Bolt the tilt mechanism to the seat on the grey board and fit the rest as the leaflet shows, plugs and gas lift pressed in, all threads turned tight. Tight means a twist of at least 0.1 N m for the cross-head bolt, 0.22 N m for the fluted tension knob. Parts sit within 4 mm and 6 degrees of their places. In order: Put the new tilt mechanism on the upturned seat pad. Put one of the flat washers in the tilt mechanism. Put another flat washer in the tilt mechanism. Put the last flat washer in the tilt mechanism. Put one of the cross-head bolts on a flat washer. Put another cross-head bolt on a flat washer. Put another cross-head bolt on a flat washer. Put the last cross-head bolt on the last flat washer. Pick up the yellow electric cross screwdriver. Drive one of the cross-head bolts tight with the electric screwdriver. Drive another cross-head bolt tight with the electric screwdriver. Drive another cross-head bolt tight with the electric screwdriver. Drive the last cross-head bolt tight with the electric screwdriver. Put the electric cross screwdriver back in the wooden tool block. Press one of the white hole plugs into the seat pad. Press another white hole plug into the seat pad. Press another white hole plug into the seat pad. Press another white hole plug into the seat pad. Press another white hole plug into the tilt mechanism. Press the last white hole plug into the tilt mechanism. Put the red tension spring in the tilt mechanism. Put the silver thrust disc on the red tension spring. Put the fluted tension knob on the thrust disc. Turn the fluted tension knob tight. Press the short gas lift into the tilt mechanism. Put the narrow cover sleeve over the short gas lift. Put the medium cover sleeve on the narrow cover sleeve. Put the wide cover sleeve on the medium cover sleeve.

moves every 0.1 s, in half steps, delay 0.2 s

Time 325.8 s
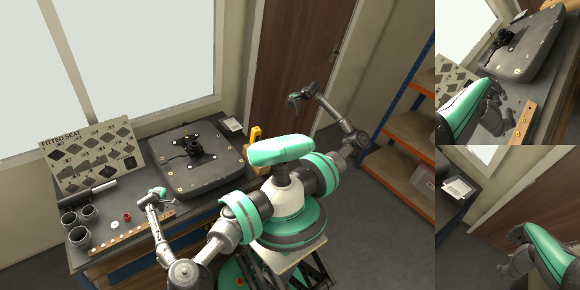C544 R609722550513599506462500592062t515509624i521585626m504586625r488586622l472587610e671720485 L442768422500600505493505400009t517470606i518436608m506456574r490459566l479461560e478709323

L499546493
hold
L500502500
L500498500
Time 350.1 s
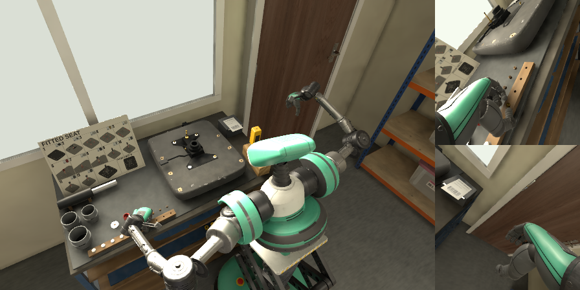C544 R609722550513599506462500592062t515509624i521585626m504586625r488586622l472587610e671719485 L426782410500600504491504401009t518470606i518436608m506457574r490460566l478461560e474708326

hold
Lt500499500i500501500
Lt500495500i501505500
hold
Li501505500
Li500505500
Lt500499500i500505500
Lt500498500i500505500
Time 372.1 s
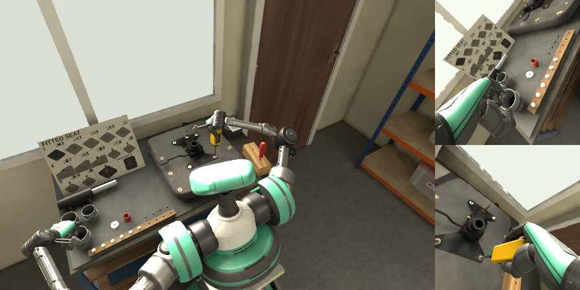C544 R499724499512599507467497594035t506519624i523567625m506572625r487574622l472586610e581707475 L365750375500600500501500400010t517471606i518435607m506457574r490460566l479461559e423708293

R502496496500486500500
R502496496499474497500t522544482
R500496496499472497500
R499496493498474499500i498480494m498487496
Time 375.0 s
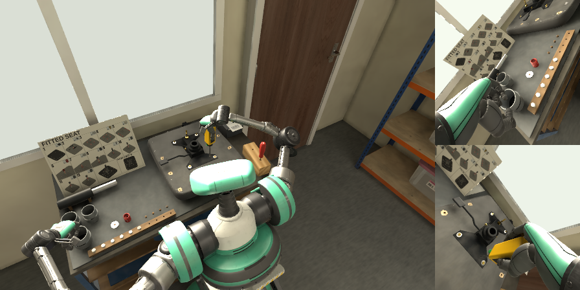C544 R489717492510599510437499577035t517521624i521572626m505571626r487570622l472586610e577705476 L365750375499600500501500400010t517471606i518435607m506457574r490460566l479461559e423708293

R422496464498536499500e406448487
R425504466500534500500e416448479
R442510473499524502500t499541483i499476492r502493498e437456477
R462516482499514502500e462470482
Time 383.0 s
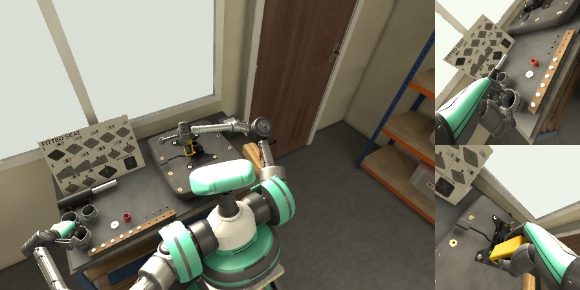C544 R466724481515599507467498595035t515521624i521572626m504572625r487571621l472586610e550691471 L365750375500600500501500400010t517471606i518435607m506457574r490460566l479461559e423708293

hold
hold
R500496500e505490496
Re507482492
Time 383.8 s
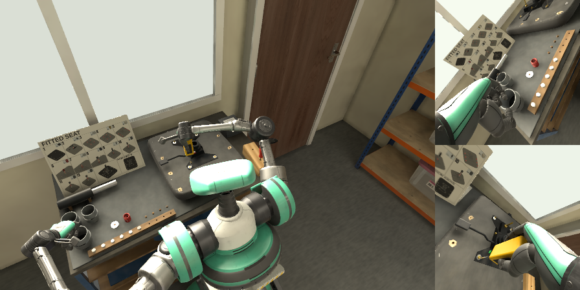C544 R466724481515599507467498594035t516521624i521572626m504572625r487571621l472586610e550689470 L365750374500600500501500400010t517471606i518435607m506457574r490460566l479461559e423708293

R501494498
R501492498
hold
R500494500t502540484m500486495r501495499
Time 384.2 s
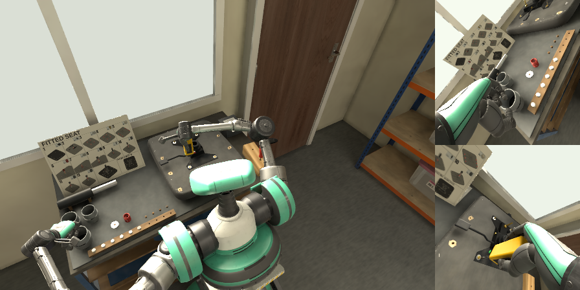C544 R466723481515599507467498594035t516521624i521572626m504572625r487571621l472586610e550688470 L365750375500600500501500400010t517471606i518435607m506457574r490460566l479461559e423708293

R500494500
R500490500
R501486498
hold
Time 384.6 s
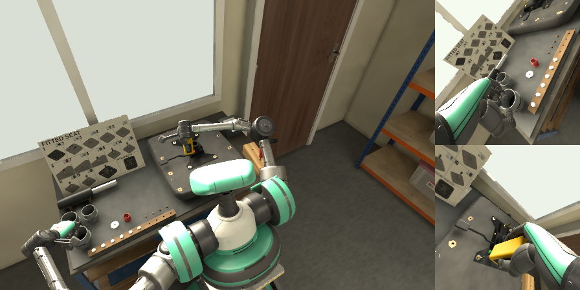C544 R466722481515599507467498594035t515521624i521572626m504572625r488571621l472586610e550688470 L365750375500600500501500400010t517471606i518435607m506457574r490460566l479461559e423708293

hold
R500498500500498500500
hold
hold
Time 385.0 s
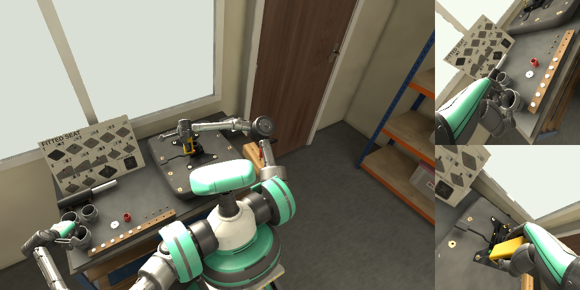C544 R466721481515599507467498594035t515521624i521572626m504571625r488571621l472586610e550688469 L365750374500600500501500400010t517471606i518435607m506457574r490460566l479461559e423708293

R503498499500498500500
hold
R501496498502498501500
R500496500
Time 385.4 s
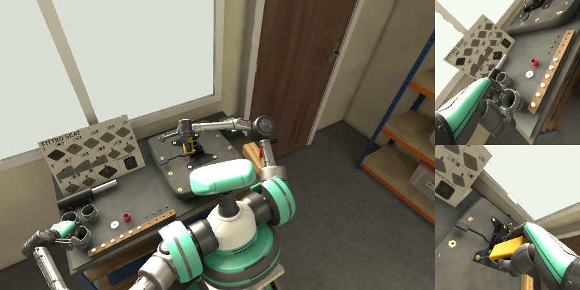C544 R466721481514599508466498594035t515521624i521572626m504571625r488571621l472586610e551688470 L365750375500600500501500400010t517471606i518435607m506457574r490460566l479461559e423708293

hold
hold
hold
R497498496
R497496494
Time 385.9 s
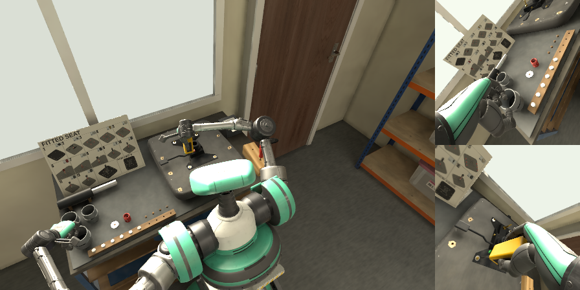C544 R466721481514599508465497594035t515521624i521572626m504571625r488571621l472586610e551688470 L365750375500600500501500400010t517471606i518435607m506457574r490460566l479461559e423708293

hold
R499496497t501540484
hold
hold
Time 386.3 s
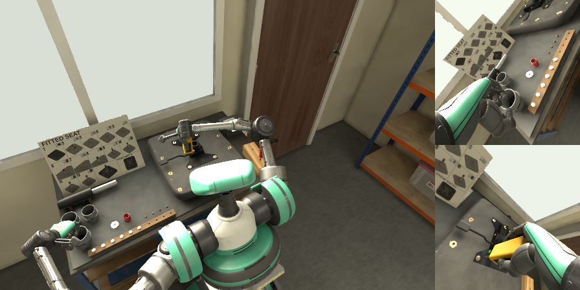C544 R466721480514599508465497594035t515521624i521572626m504572625r488571621l472586610e550688469 L365750374500600500501500400010t517471606i518435607m506457574r490460566l479461559e423708293

R500498500
R500504500
R502510501
R502510501
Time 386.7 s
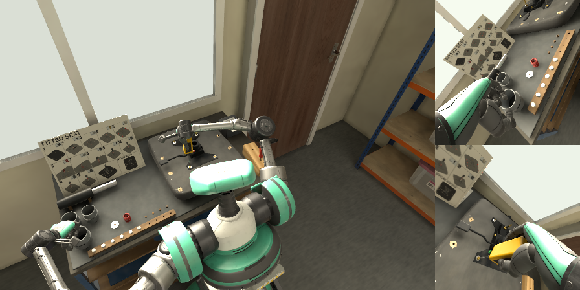C544 R466721480514599508465497594035t515521624i521572626m504572625r488572621l472586610e550688470 L365750374500600500501500400010t517471606i518435607m506457574r490460566l479461559e423708293

R500510500
R500510500
R500512500
R502514501
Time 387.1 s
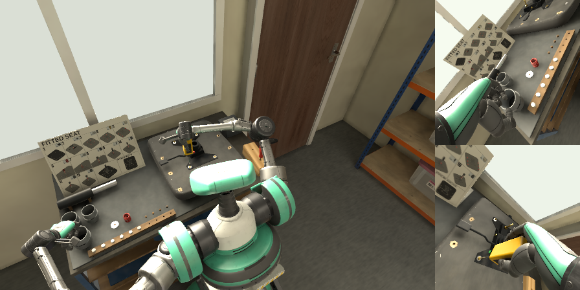C544 R466723480513599509465497594035t514521624i521571626m504572625r488572621l472586610e551689470 L365749374500600500501500400010t517471606i518435607m506457574r490460566l479461559e423708293

R502512501
hold
hold
hold
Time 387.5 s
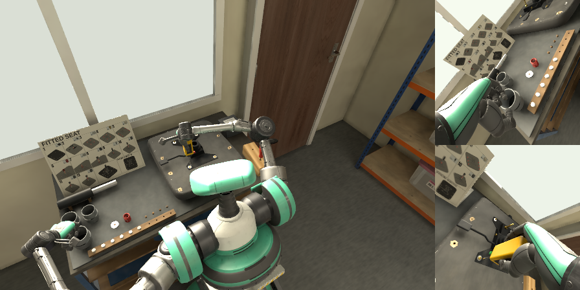C544 R466724480514599509465497594035t513521624i521571626m504572625r488572621l472586610e551689470 L365750374500600500501500400010t517471606i518435607m506457574r490460566l479461559e423708293

R500506500
R500508500
R500506500
R502508501t505540485
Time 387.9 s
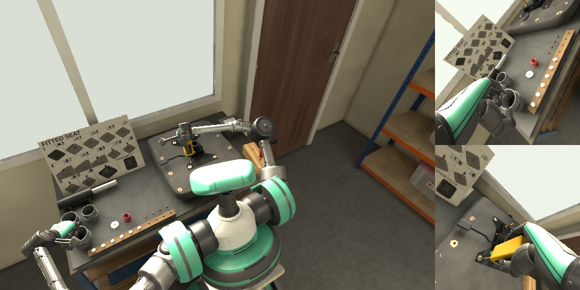C544 R466724481514599509465497594035t513521624i521571626m504572625r488572621l472586610e550689470 L365750374500600500501500400010t517471606i518435607m506457574r490460566l479461559e423708293

hold
R502510501
R502510501498502499500
hold
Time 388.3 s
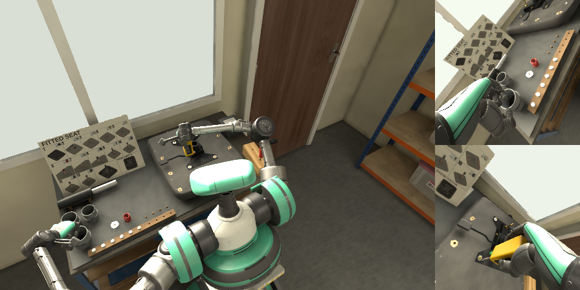C544 R466725480514599509465497594035t514521624i521571626m504571625r488572621l472586610e550689470 L365750374500600500501500400010t517471606i518435607m506457574r490460566l479461559e423708293

R501510503
hold
hold
hold
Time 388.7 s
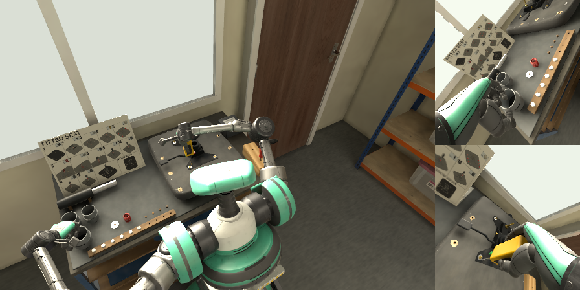C544 R466725480515599508466497594035t514521624i521571626m504571625r488572621l472586610e550689470 L365750374500600500501500400010t517471606i518435607m506457574r490460566l479461559e423708293

hold
hold
R501512503
R501510503502502501500
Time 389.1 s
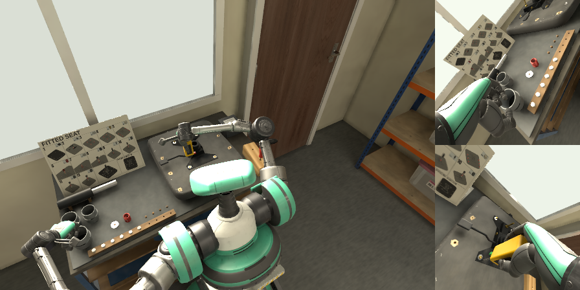C544 R466725480515599507466498594035t514521624i521571626m504571625r488572621l472586610e550689470 L365750374500600500501500400010t517471606i518435607m506457574r490460566l479461559e423708293

Rt505541484r500496500
hold
hold
hold
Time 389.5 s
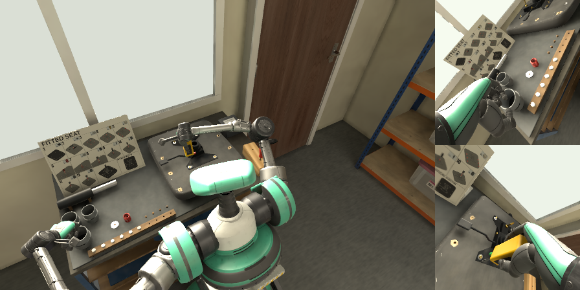C544 R466725480515599507467498594035t514521624i521571626m504572625r487572621l472586610e550689470 L365750374500600500501500400010t517471606i518435607m506457574r490460566l479461559e423708293

Rt505540485i500476492r501494499
hold
hold
hold
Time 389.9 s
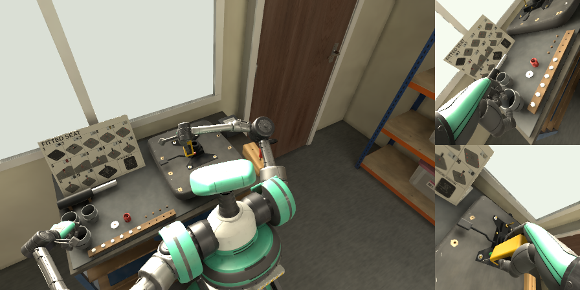C544 R466725480515599507467498594035t514521624i522571626m504572625r488572622l472586610e550689470 L365750374500600500501500400010t517471606i518435607m506457574r490460566l479461559e423708293

hold
hold
hold
hold
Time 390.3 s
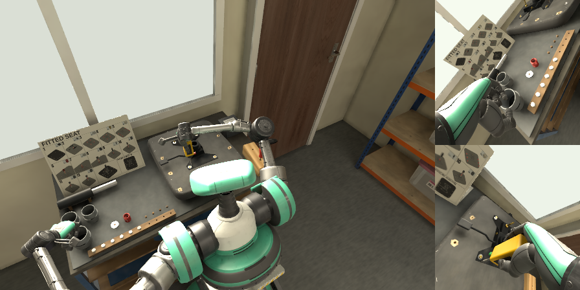C544 R466725480515599507467498594035t515521624i522571626m504572625r488572622l472586610e550689470 L365750374500600500501500400010t517471606i518435607m506457574r490460566l479461559e423708293

hold
hold
R500512504502502501500
hold
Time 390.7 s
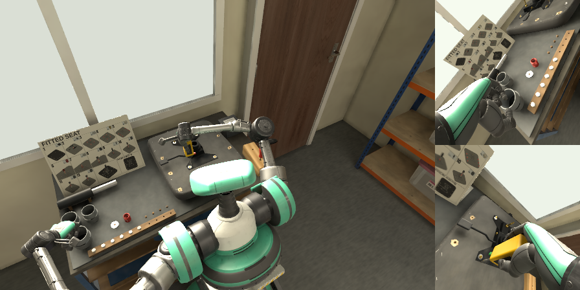C544 R466725480515599507467498594035t515521624i522571626m504572625r488572622l472586610e550689470 L365750374500600500501500400010t517471606i518435607m506457574r490460566l479461559e423708293

R500510504
hold
hold
hold
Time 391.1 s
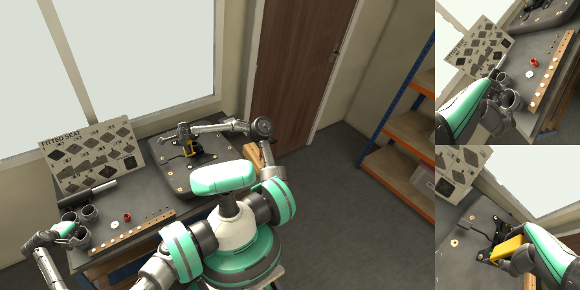C544 R466725480515599506468499595035t515521624i522571626m504572626r488572622l472586610e550690470 L365750374500600500501500400010t517471606i518435607m506457574r490460566l479461559e423708293

R499508502
hold
R500508504504500502500
R500510504
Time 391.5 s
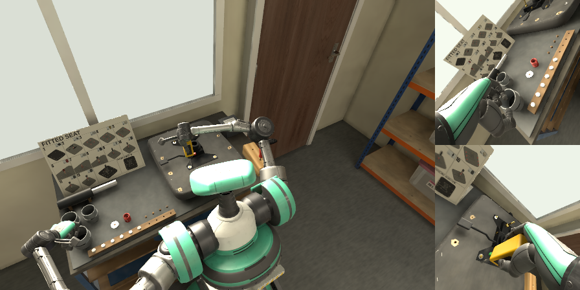C544 R466725480515599506468499595035t515521624i522571626m504572626r488572622l472586610e549690470 L365749374500600500501500400010t517471606i518435607m506457574r490460566l479461559e423708293

hold
hold
hold
R500512504
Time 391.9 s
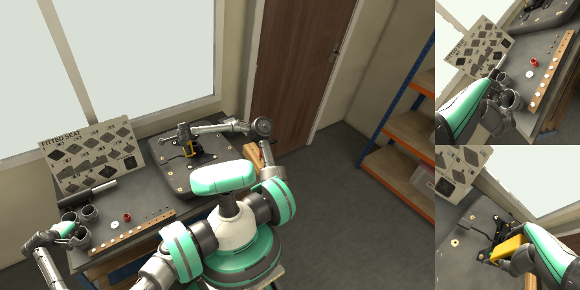C544 R466725480515599506468499595035t515521624i522571626m504572626r488572622l472586610e550690470 L365749374500600500501500400010t517471606i518435607m506457574r490460566l479461559e423708293

hold
R500510504504502502500
hold
Rt506540485i498476492
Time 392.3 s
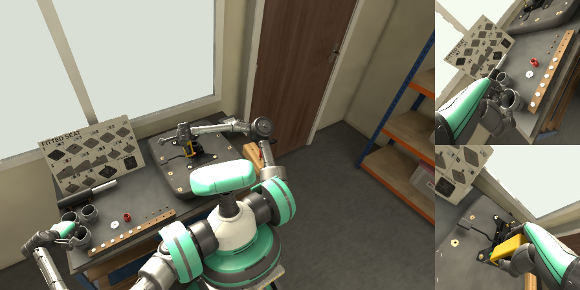C544 R466725480515599506469498595035t515521624i522571626m504572626r488572622l472586610e549690470 L365749374500600500501500400010t517471606i518435607m506457574r490460566l479461559e423708293

R501510503
hold
hold
R500510504
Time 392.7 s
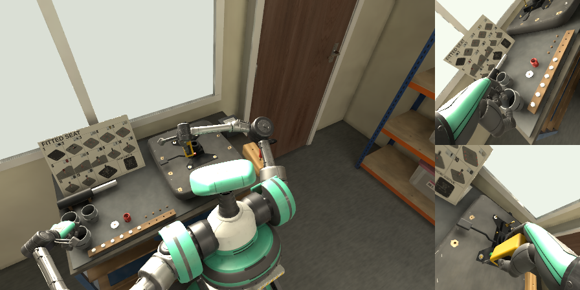C544 R466726480515599507469498595035t516521624i520572626m504571625r488571621l472586610e549690470 L365750374500600500501500400010t517471606i518435607m506457574r490460566l479461559e423708293

hold
hold
R500510504t502540485i500475492
hold
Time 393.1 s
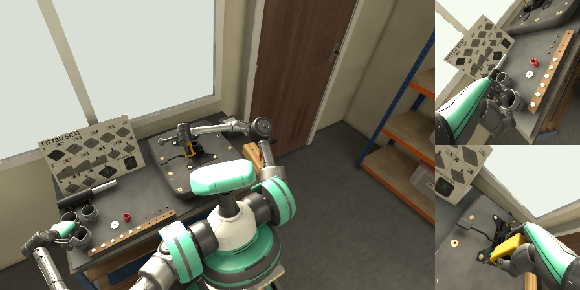C544 R466726480515599507469498595035t517521624i520572626m504571625r488570621l472586610e549690470 L365750374500600500501500400010t517471606i518435607m506457574r490460566l479461559e423708293

hold
R501510503
hold
hold
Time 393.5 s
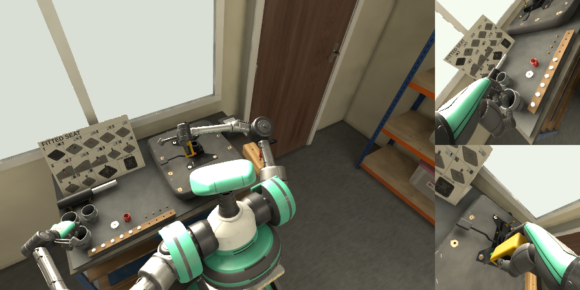C544 R466726480515599507469498595035t517521624i520572626m504571625r488570621l472586610e549690470 L365750374500600500501500400010t517471606i518435607m506457574r490460566l479461559e423708293

Rt501540485
hold
R500506504
R501504503
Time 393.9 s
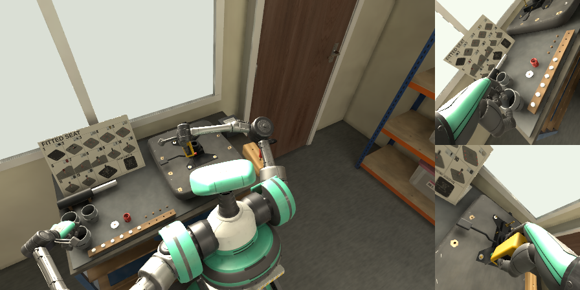C544 R466726480515599507469498595035t516521624i520572626m504571625r488570621l472586610e549690470 L365750374500600500501500400010t517471606i518435607m506457574r490460566l479461559e423708293

R501502503
R499500502
R499498502
R499496502
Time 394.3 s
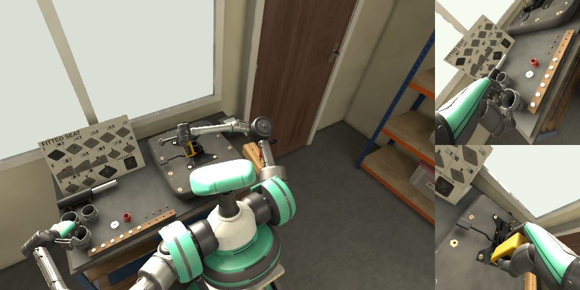C544 R466726480515599507469498595035t516521624i520572626m504571625r488570621l472586610e549690470 L365750374500600500501500400010t517471606i518435607m506457574r490460566l479461559e423708293

Rt500540485r500496500
R499494502
hold
R499492502
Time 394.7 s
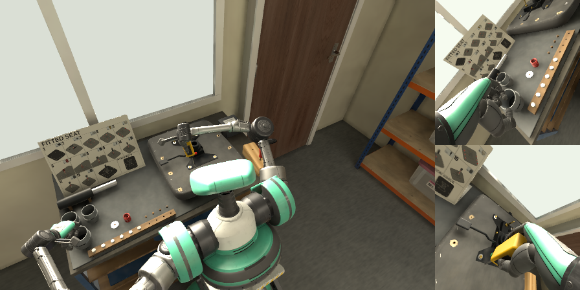C544 R466726481515599507469498595035t514521624i520572626m504571625r488571622l472586610e549690470 L365749374500600500501500400010t517471606i518435607m506457574r490460566l479461559e423708293

Rr500494499
R497490501
R497482501
R500478500
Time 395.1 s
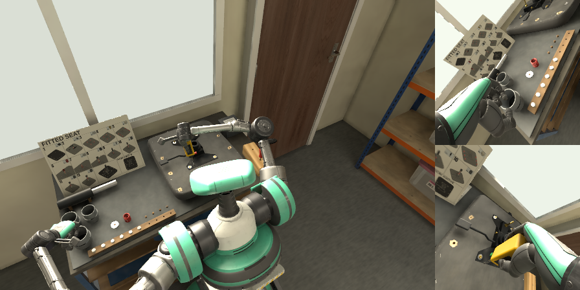C544 R466725481515599507469498595035t514521624i520572626m504571625r487572622l472586610e549689470 L365749374500600500501500400010t517471606i518435607m506457574r490460566l479461559e423708293

R501484498
R501492498502498501500t503540485r501493498
R500496500
hold
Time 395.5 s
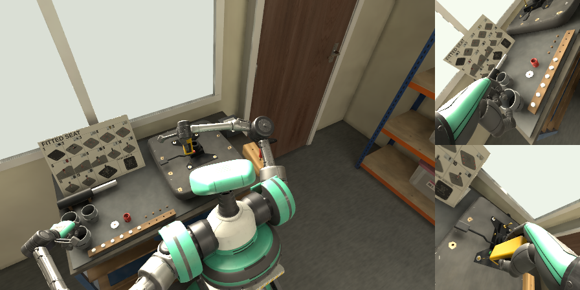C544 R466722481514599508468497595035t514521624i520571626m504571625r487571622l472586610e550688470 L365750374500600500501500400010t517471606i518435607m506457574r490460566l479461559e423708293

R502498501500498500500
hold
R500498500500498500500
R500496500502496501500
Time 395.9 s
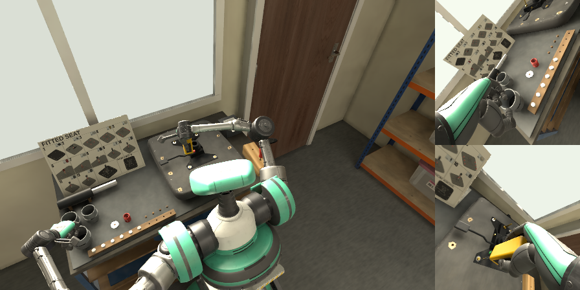C544 R466722481514599508467497594035t514521624i520571626m504571625r488571622l472586610e550688470 L365750375500600500501500400010t517471606i518435607m506457574r490460566l479461559e423708293

hold
hold
hold
R504492500497500505500
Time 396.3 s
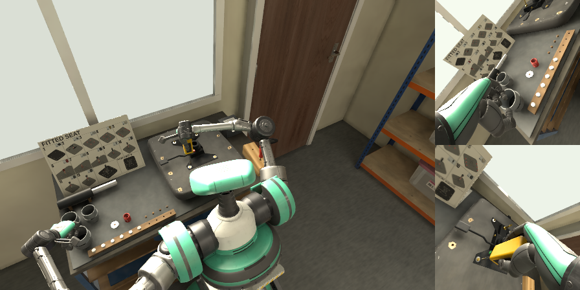C544 R466722481513599509466496594035t514521624i520571626m504571625r488571622l472586610e551688470 L365750375500600500501500400010t517471606i518435607m506457574r490460566l479461559e423708293

R506488501495500509500
R504490500496500507500
hold
hold
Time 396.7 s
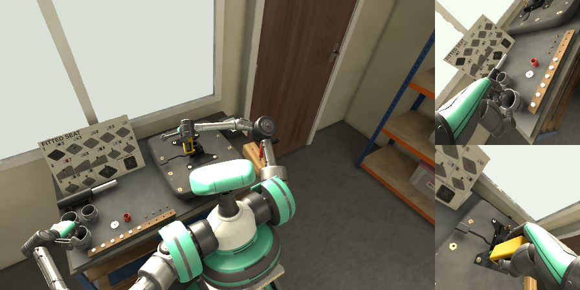C544 R466721481509599507466496594035t514521624i520571626m504571625r488571622l472586610e553689471 L365750375500600500501500400010t517471606i518435607m506457574r490460566l479461559e423708293

hold
hold
R503500499
R503506499
R503510499
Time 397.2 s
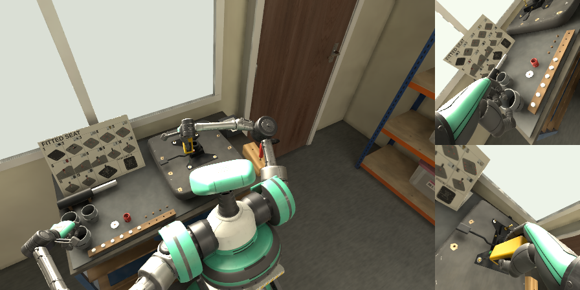C544 R466721481509599507466497594035t514521624i520571626m504571625r488571622l472586610e553689471 L365750375500600500501500400010t517471606i518435607m506457574r490460566l479461559e423708293

R500510500
R500510500
R501512498
R501514498
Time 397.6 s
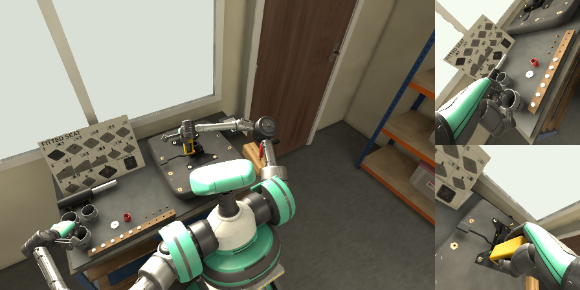C544 R466723481509599507466496594035t514521624i520571626m504571625r488571622l472586610e553690471 L365750375500600500501500400010t517471606i518435607m506457574r490460566l479461559e423708293

hold
hold
hold
R502512501498502499500
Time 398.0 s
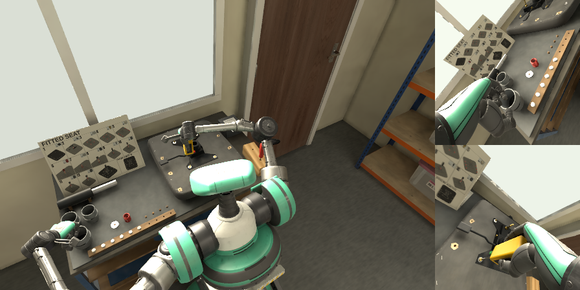C544 R466723481508599508466496594035t514521624i520571626m504571625r488571622l472586610e553690471 L365750374500600500501500400010t517471606i518435607m506457574r490460566l479461559e423708293

R502506501
R500508500
R500508500
R500508500
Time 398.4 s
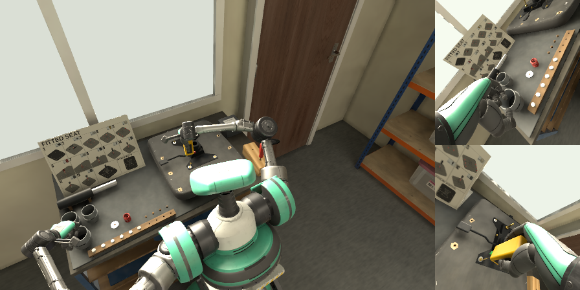C544 R466724481509599507466496594035t514520624i520571626m504571625r488571622l472586610e553691471 L365750374500600500501500400010t517471606i518435607m506457574r490460566l479461559e423708293

R502508501
R502508501
R502510501
hold
